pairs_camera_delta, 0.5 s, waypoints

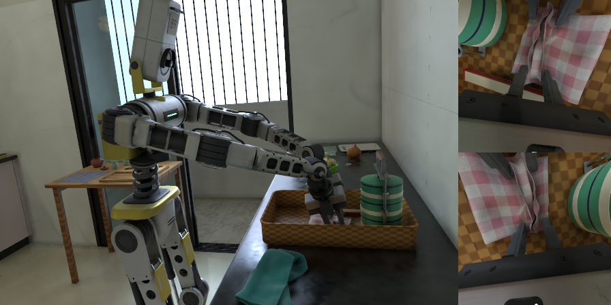R 320 219 1069, 42 83 37, 89 -29 -34, 28. L 345 198 1156, 32 93 -16, -87 36 35, 28. Base. Camera 495, -9 -97 -21

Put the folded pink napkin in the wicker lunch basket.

R: position x=+7 y=-19 z=-6 rotation rx=-1.0 ry=+1.0 rz=-2.2 | L: position x=+7 y=-19 z=-7 rotation rx=-0.9 ry=+0.4 rz=-1.6 | base forward=+0 left=+0 turn_left=+0.0
